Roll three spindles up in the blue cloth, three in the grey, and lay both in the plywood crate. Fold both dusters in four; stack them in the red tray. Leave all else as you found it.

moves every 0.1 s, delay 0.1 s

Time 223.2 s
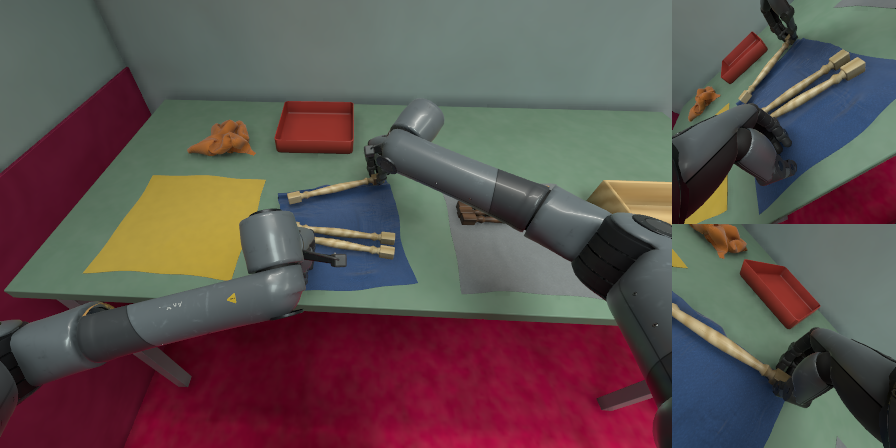C549 R526623397500600500474500597014t516533623i525563625m506564625r487557621e585574300 L485630332500600490495490401020t517471624i525435624m506435624r486434621e400594276 E500549

R500501502500504500500 Li500498501
R500500502500504500500
R500500501500503500500
R500500501500502500500
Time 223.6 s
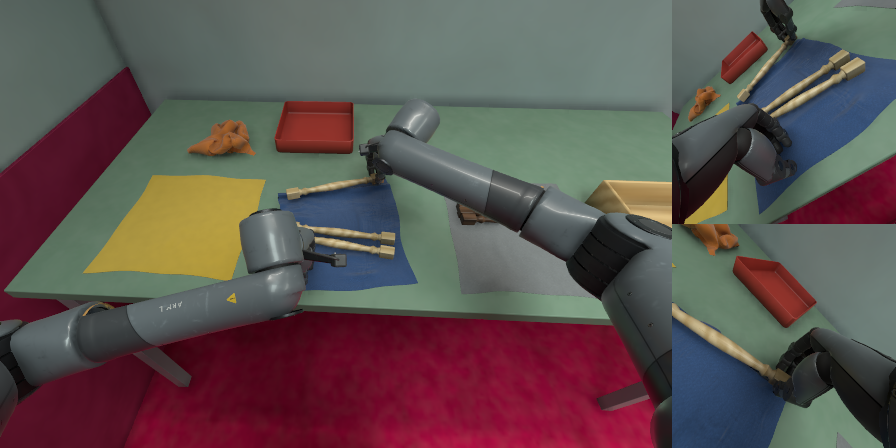C549 R525623398500600500480500598014t516533623i525563625m506564625r487557621e584574301 L485629332500600490495490401020t517471624i525435625m506435624r486434621e400594276 E500549

hold
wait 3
Lt500501500i500497501
R500498500500501501500 L500500500t500506500i501491500m500494500r499494500
R500496501 L501497501t500512500i502484500m500488500r499489500
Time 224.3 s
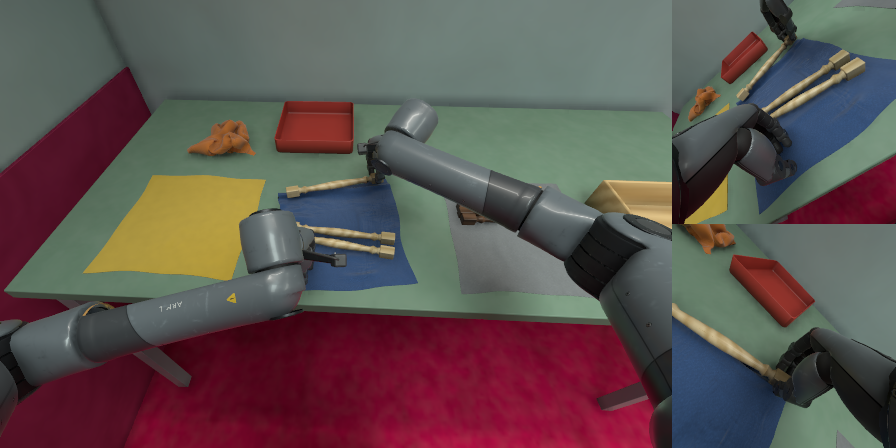C549 R525623398500600500482500598014t516533623i525563625m506564625r487557621e583574301 L485629332500600490495490401020t517472624i525435625m506435624r486434621e400594276 E500549

R501493502 L503492503500501500500t500516500i502477499m500484500r499486500
R501490503 L505487506t500517500i502482499m500483500r499484500
R501489503500501500500 L508485511502502500500t500512500i501492500r499488500
R502490503500503500500 L512487514502503500500i500499500
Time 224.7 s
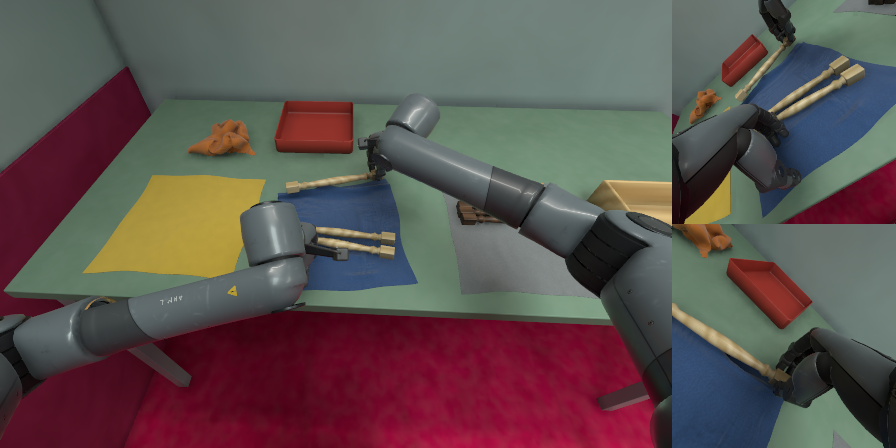C549 R526620399500600500483500599014t516533623i525563625m506564625r487557621e583573301 L486626333500600490494490401056t517488624i527412624m506418625r484419622e402593278 E500549

R502491504500503500500 L514489517503503500500i500502500
R503492504500503500500 L514491519504503500500
R502492504500504500500 L515493520504503500500
R502492504500504500500e499492503 L515494520503503499500
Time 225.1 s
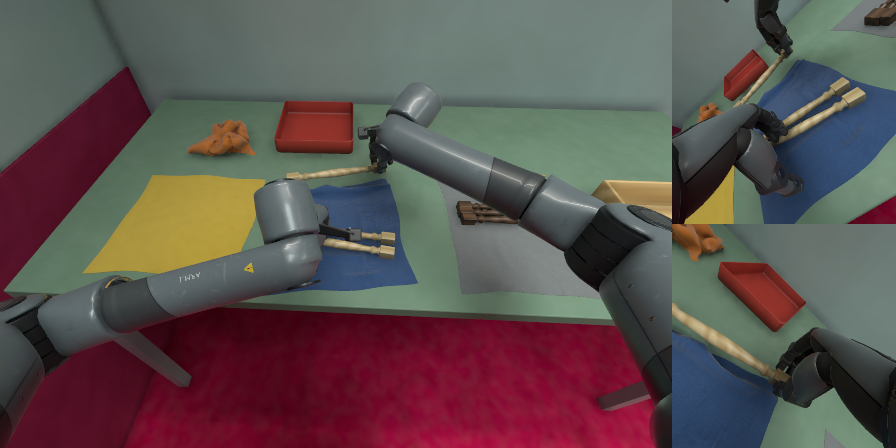C549 R527616400500600500487500599014t516533623i525563625m506564625r487557621e583572302 L491621341499600495490494401066t517494624i527412624m506412625r484412621e407592284 E500549

R502492504500503500500e499493503 L515497519503503499500
R503492503500503500500 L514500519502503500500
R502493503500503500500 L513502517501503500500
R502494503 L511503514501502499500
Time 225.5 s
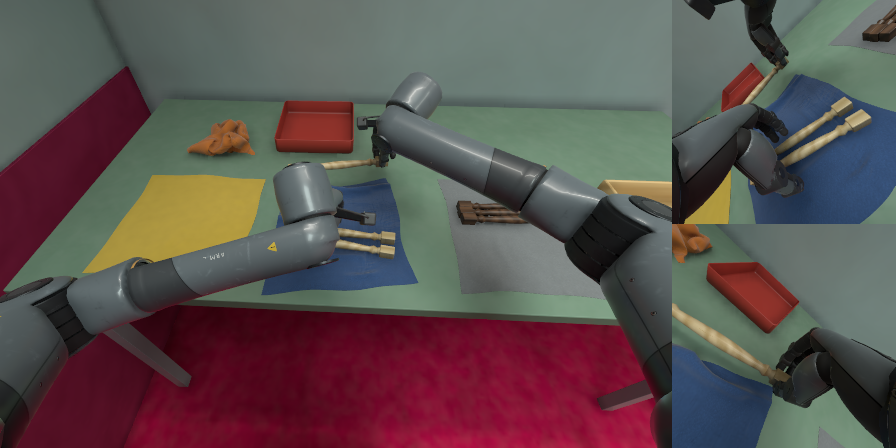C549 R528612402500600500492500600014t516533623i525563625m506564625r487557621e582569303 L498620350499600498485498401066t517494624i527412624m506412625r484412621e413590289 E500549

R501496502500501500500 L508503510501502499500
R501497500500501500500 L505502507
L502501503
hold
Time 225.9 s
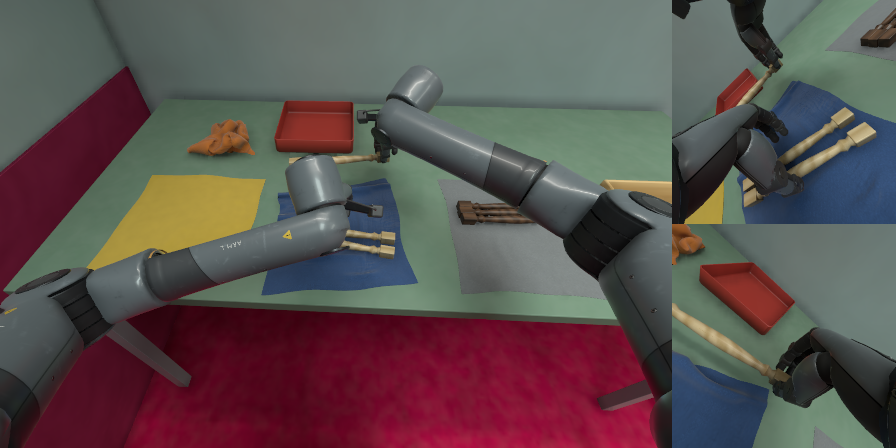C549 R528610403500600500495500600014t516533623i525563625m506564625r487557621e581568303 L502621355499600499482499402066t517494624i527412624m506412625r484412621e416590291 E500549

R500500500
hold
hold
L500502499
L500504499
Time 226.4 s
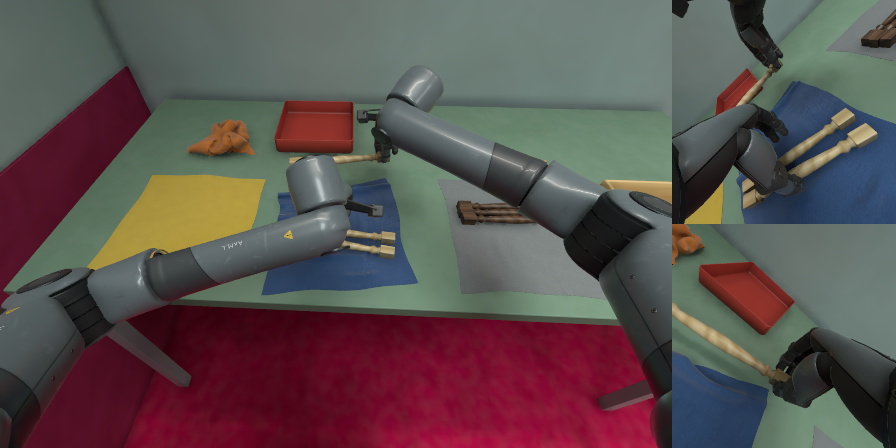C549 R528610403500600500495500600014t516533623i525563625m506564625r487557621e581568303 L502621355500600499482499402066t517494624i527412624m506412625r484412621e416590291 E500549

L500506498e498499499
L500506498
L499505499
L499505499
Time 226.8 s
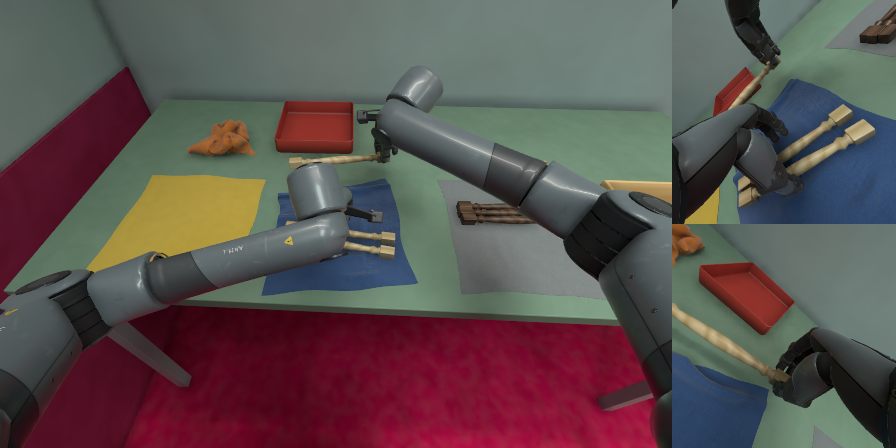C549 R528611403500600500495500600014t516533623i525563625m506564625r487557621e581568303 L502624354500600499482499402066t517494624i527412624m506412625r484412621e416590291 E500549

L500505500
L500505500
L500505499
L500505499
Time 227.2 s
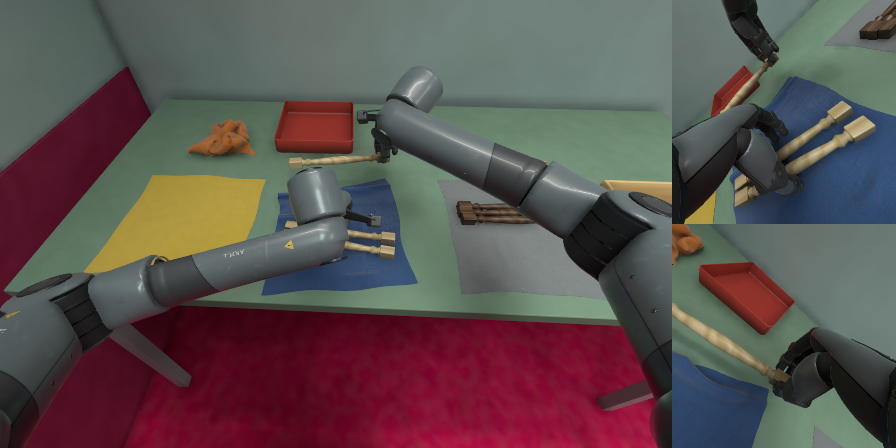C549 R528611403500600500495500600014t516533623i525563625m506564625r487557621e581568303 L502626354500600499482499402066t517494624i527412624m506412625r484412621e416591290 E500549

L500505500
L500505500
L500505500
hold
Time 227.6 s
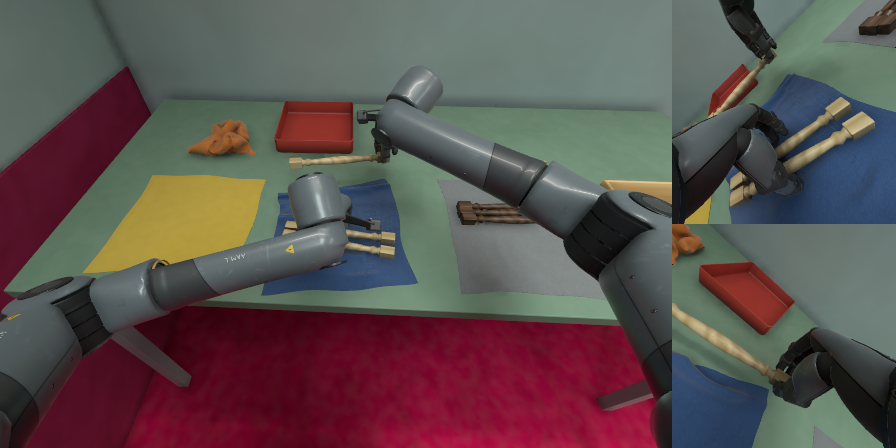C549 R528611403500600500495500600014t516533623i525563625m506564625r487557621e581568303 L502628354500600499482499402066t517494624i527412624m506412625r484412621e416592290 E500549

hold
hold
Lt500495500i499506500m500505500r500504500
hold
Lt500495500i499506500m500505500r500504499
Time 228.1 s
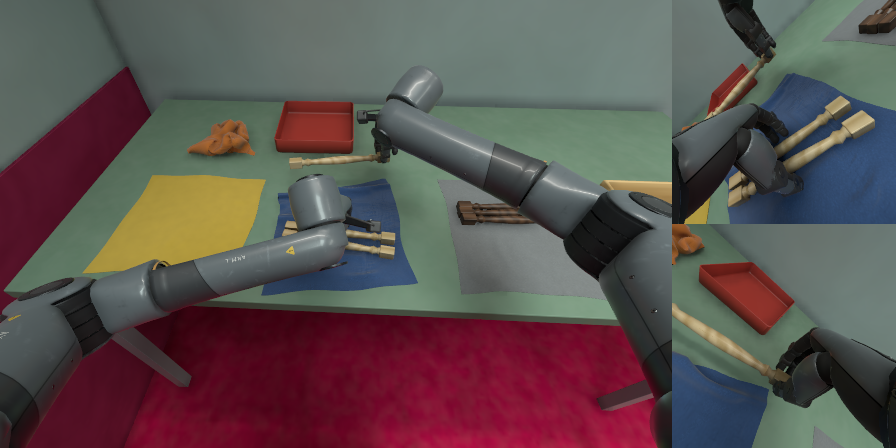C549 R528611403500600500495500600014t516533623i525563625m506564625r487557621e581568303 L502629354500600499482499402061t517492624i527415624m506415625r484414621e416592290 E500549

Lt500496500i499505500m500505500r500504500
Lt500496500i500505500m500505500r500505500
Lt500496500i500505500m500505500r500505500
Lt500496500i500505500m500505500r500505500
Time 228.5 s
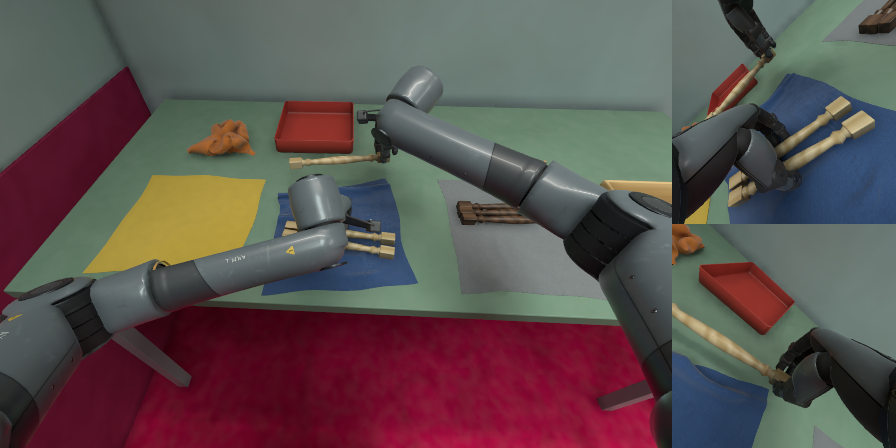C549 R528611403500600500495500600014t516533623i525563625m506564625r487557621e581568303 L502629354500600499482499402049t517487624i526422624m506421625r484420621e416592290 E500549

Lt500496500i500505500m500505500r500505500
Lt500496500i500504500m500505500r500505500
Lt500496500i500504500m500505500r500505500
Lt500496500i500504500m500505500r500505500
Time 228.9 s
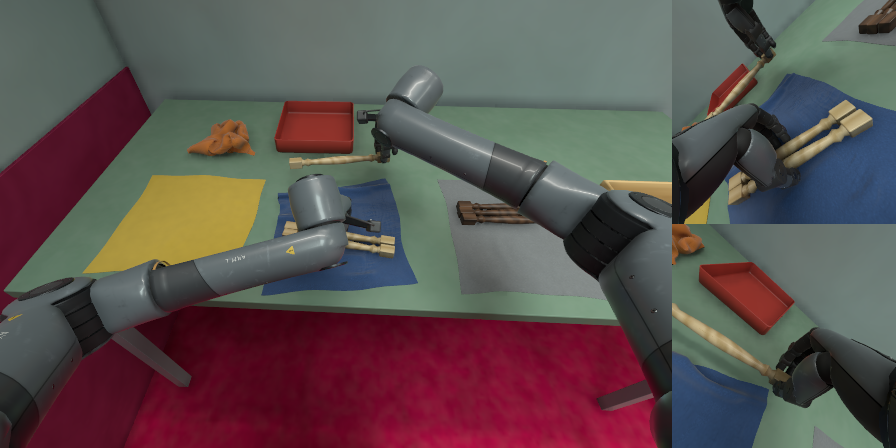C549 R528611403500600500495500600014t516533623i525563625m506564625r487557621e581568303 L502629354500600499482499402039t517483624i526427624m506427625r485426621e416592290 E500549

Lt500495500i500504500m500502500r500505500
Lt500500499i500504500m500499500r500505500
Lt500496499i500501499m500502499r500501500
Lt500491499i500502499m500503499r500501499
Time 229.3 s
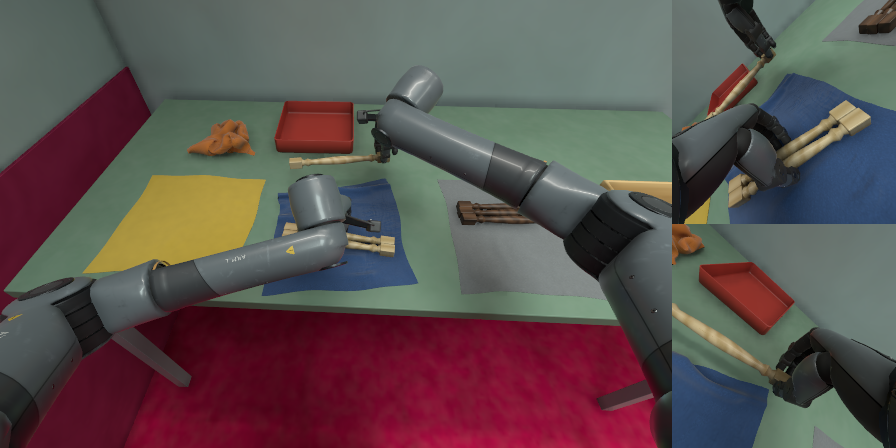C549 R528611403500600500495500600014t516533623i525563625m506564625r487557621e581568303 L502629354500600499482499402037t517483624i526430625m506429625r485431621e416592290 E500549

Lt501488498i500503499r500502499
Lt501490499r500501500
Li500505499m500504499r500501500
Lt500491499
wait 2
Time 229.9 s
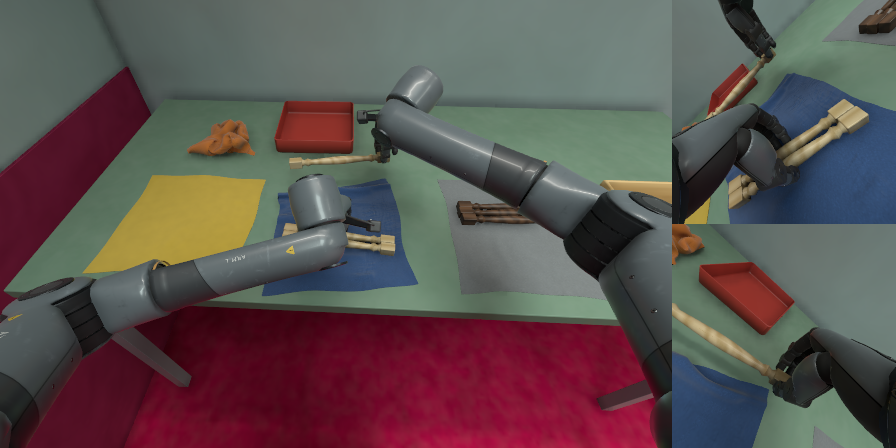C549 R528611403500600500495500600014t516533623i525563625m506564625r487557621e581568303 L502629354500600499482499402035t517481624i526430624m506430624r485430621e416592290 E500549

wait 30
Lt499491498
hold
Lr500502499
Lt500491499i500504500
hold
Lr500501500
Lt501490499i500504499
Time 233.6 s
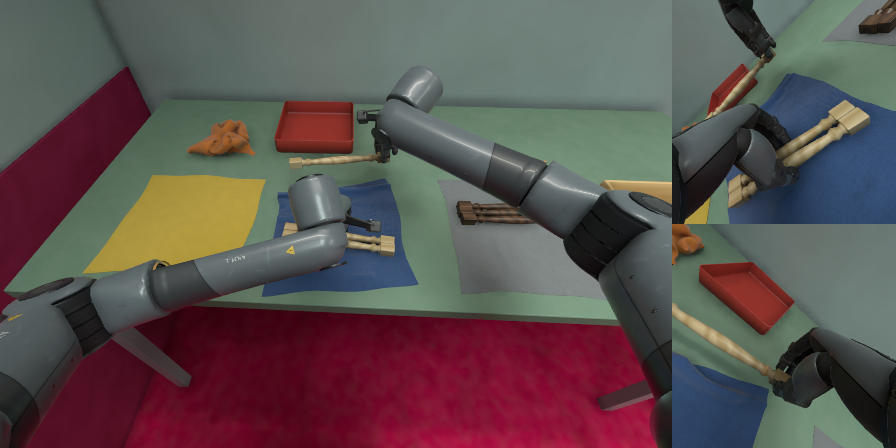C549 R528611403500600500495500600014t516533623i525563625m506564625r487557621e581568303 L502629354500600499482499402034t516481624i526430625m506430625r485430621e416592290 E500549

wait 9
L500499500
L500498500
L500496501500499500500
L500495503500497500500
L500495505500496500500
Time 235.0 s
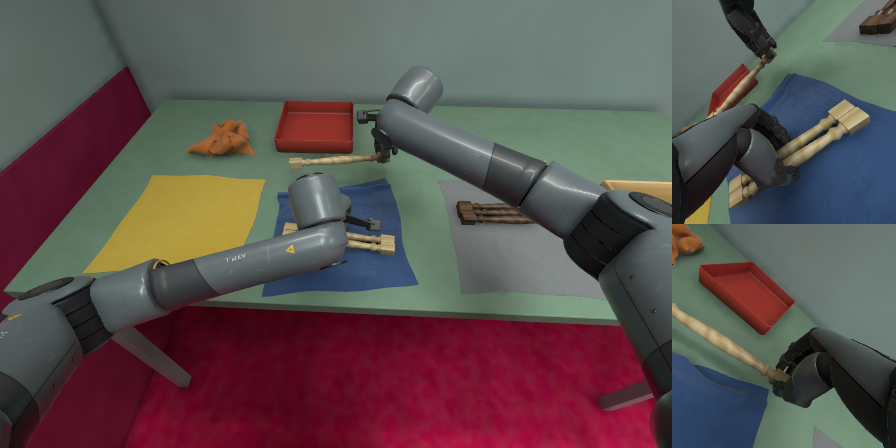C549 R528611403500600500495500600014t516533623i525563625m506564625r487557621e581568303 L501628354500600499483499401034t517481624i526430625m506430625r485430621e416592290 E500549

L499495507500495500500
L499497508500494500500
L499499509500493500500
L499499510500493500500
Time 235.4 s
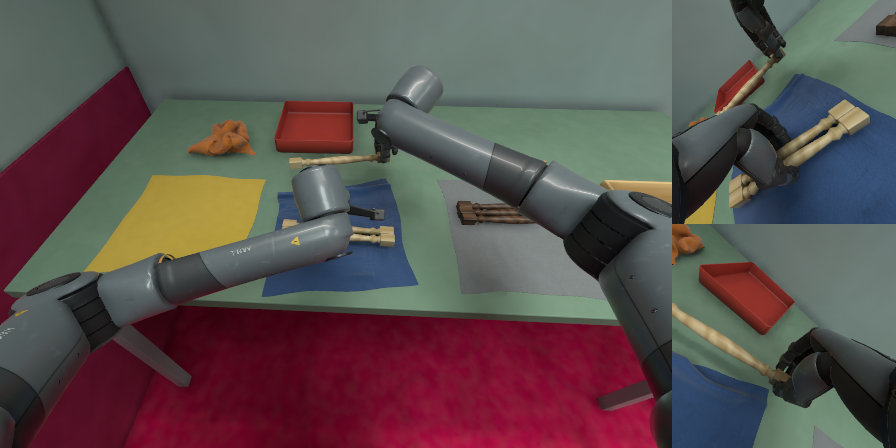C549 R528611403500600500495500600014t516533623i525563625m506564625r487557621e581568303 L501626357500600499490499400034t517481624i526430625m506430625r485430621e418592291 E500549

L498500510500493500500
L499501509501493500500
L499502507501494500500
L499503505500496500500
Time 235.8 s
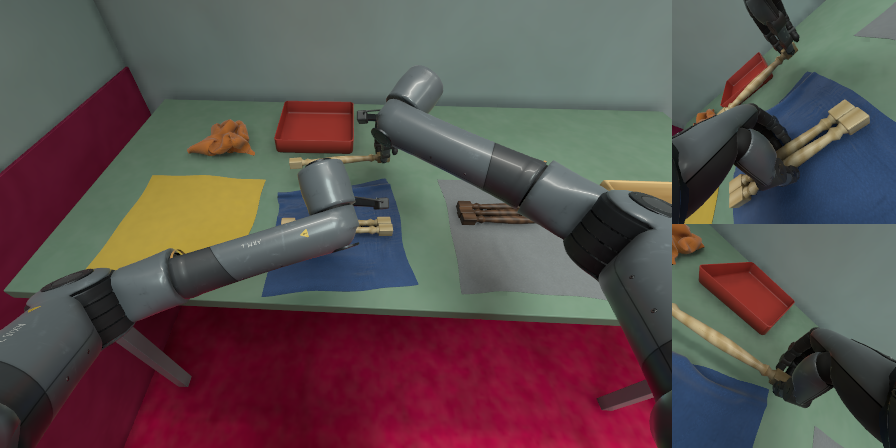C549 R528611403500600500495500600014t516533623i525563625m506564625r487557621e581568303 L501626362500600499501499400034t517481624i526430625m506430625r485430621e422592293 E500549

L499503504500497500500
L500503502t501491498
L500502501
hold
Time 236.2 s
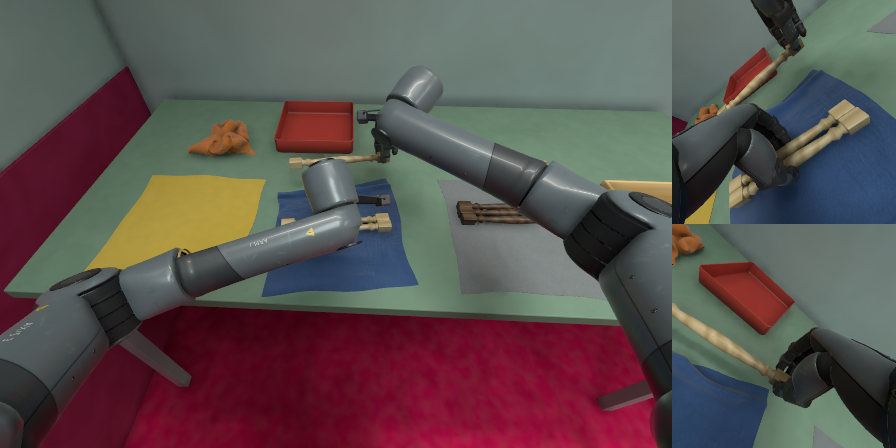C549 R528611403500600500495500600014t516533623i525563625m506564625r487557621e581568303 L500628363500600499506499400034t517481624i526430625m506430625r485430621e423592293 E500549

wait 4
L500500500
L500501500
L500501499
L500501499
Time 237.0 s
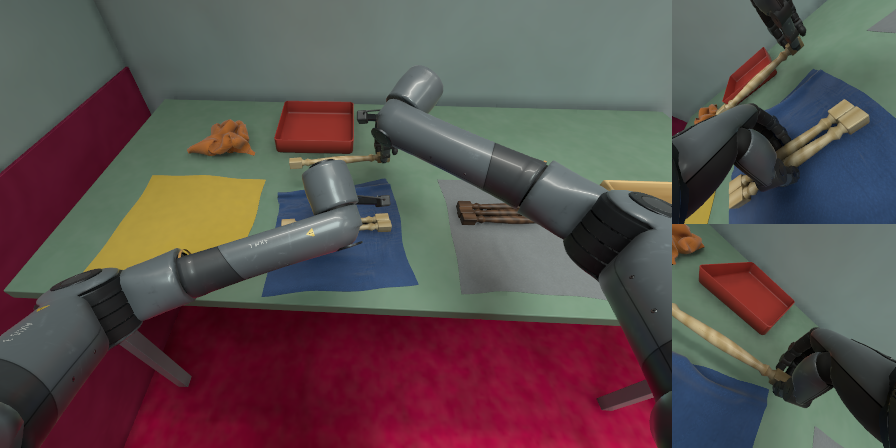C549 R528611403500600500495500600014t516533623i525563625m506564625r487557621e581568303 L500628364500600499506499400034t517481623i526430625m506430625r485430621e423592293 E500549

hold
hold
Lt501491499
Li500505499
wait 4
Lt500493499i500503499m500503499
Lt500498500i500501500m500501500r500501500
Lt500501500i500499500m500499500r500499500
Lt500501500i500499500m500498500r500498500
Lt500502500i500498500m500498500r500497500
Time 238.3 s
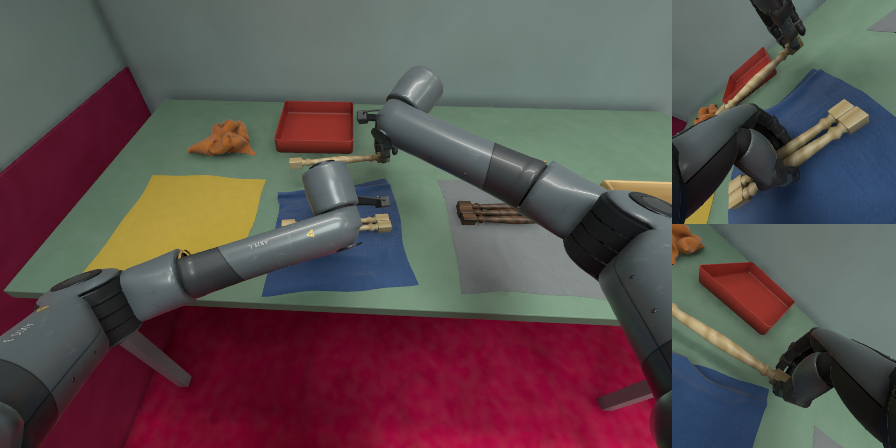C549 R528611403500600500495500600014t516533623i525563625m506564625r487557621e581568303 L500629364500600499506499400036t517482624i526429625m506429625r485430621e423592293 E500549

Lt500503500i500497500m500497500r500497500
Lt500505500i501493500m500493500r499493500
Lt500503500m500494500
Lt500501500
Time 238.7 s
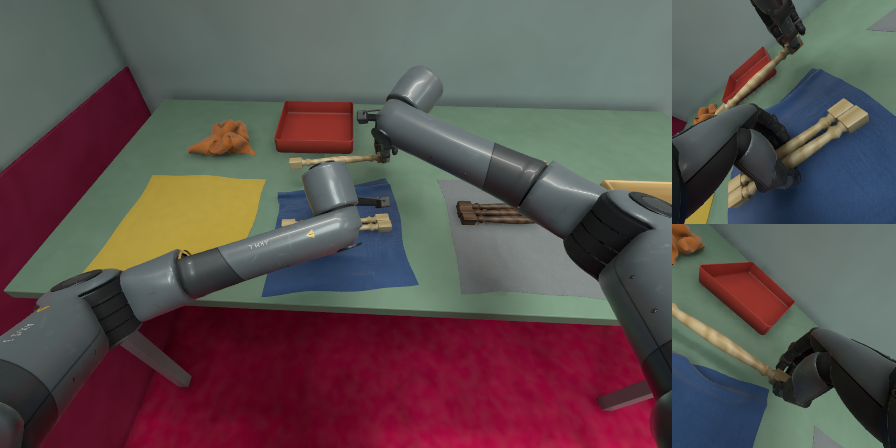C549 R528611403500600500495500600014t516533623i525563625m506564625r487557621e581568303 L500629363500600499506499400046t517486624i526423625m506423625r485424621e423592293 E500549

Li500499500
hold
hold
L500499500
hold
L500499500
L500499500
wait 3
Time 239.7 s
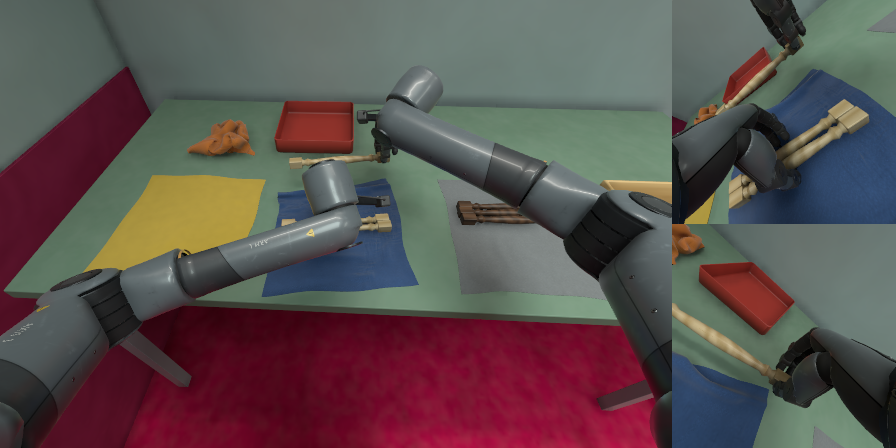C549 R528611403500600500495500600014t516533623i525563625m506564625r487557621e581568303 L500628364500600499506499400049t517486624i526421625m506421625r485421621e423592293 E500549

L500497500
R499500499 L500494499
R499500497 L499489498
R500500494 L496485497
R500500492500500501500 L493485494e492494501
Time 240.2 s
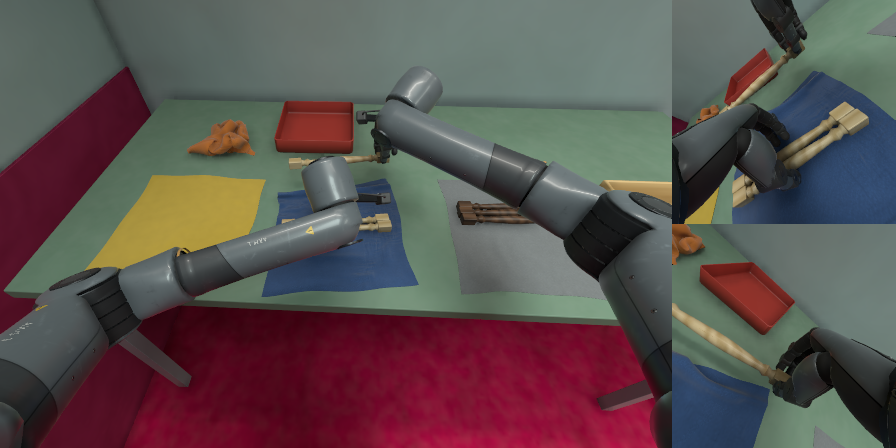C549 R528611402500600500495500600014t516533623i525563625m506564625r487557621e582569303 L500626363500600499506499400049t517486624i526421625m506421625r485421621e423592293 E500549

R500501490 L490486490
R500501488500501501500 L486488487500499501500
R500502486 L483490485
R500502485500500501500 L483492483
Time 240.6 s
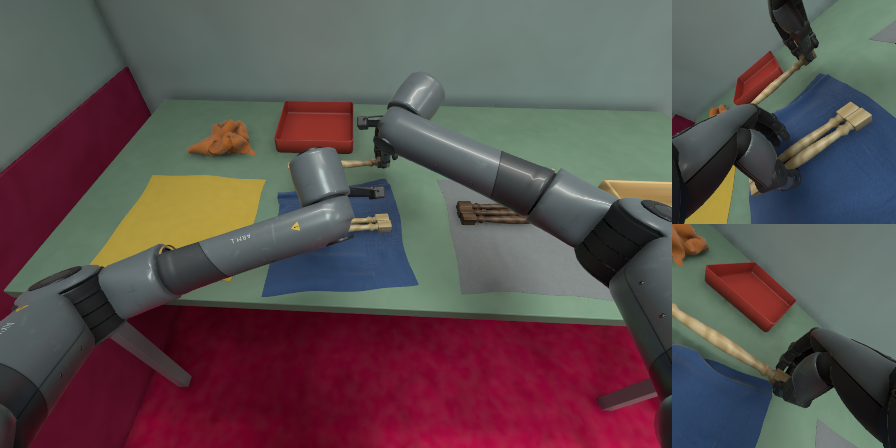C549 R528611398499600500495500600014t516533623i525563625m506564625r487557621e585570301 L496620359500600500507500400049t517486624i526421625m506421625r485421621e418590292 E500549

R499503484 L482493483500500500500
R499503483500500501500 L482494483
R499503482 L484496483
R499504480499500501500 L486498483
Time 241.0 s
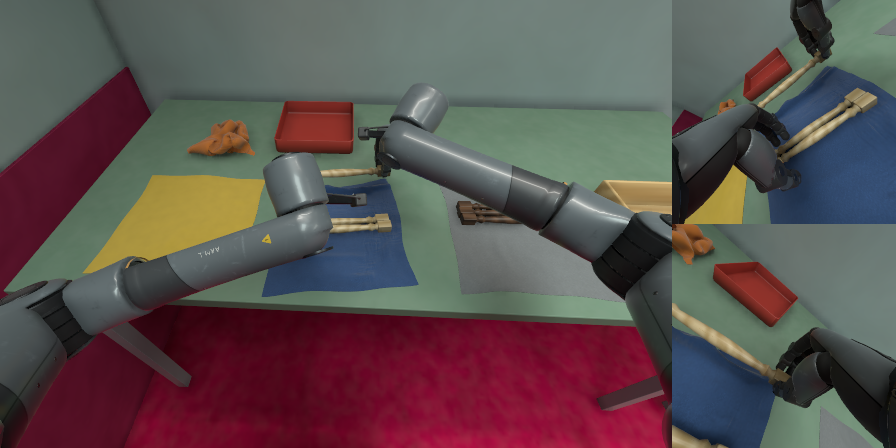C549 R528613391498600500496499600014t516533623i525563625m506564625r487557621e590572298 L488617352500600500507500400049t517486624i526421625m506421625r485421621e410591287 E500549

R499505478 L487500482
R498504477 L488501482500499500500e485499488
R499504475 L488502482
R498505474e513502489 L489503481
